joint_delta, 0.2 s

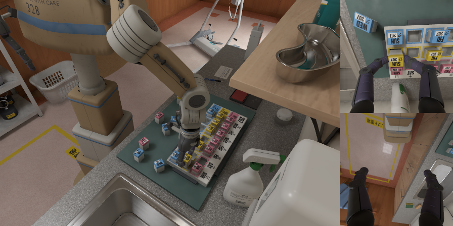R joints 116 -6 -88 100 -84 26 108, 283 -12 1274, 0 0 -100, 0 100 0, 126, tips 0 -74 146, 0 74 147. L joints 91 27 136 90 44 1 140, 240 567 984, -1 -1 -100, -97 24 1, 27, tips 0 22 145, 0 -22 146. Torso joints 739. Base. Camera 671 660 1640, -67 -25 -70, -35 94 1

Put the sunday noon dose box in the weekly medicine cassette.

R497500498502502496502500 L464492499473516485526485t500492498i500512496 T503 B500500500
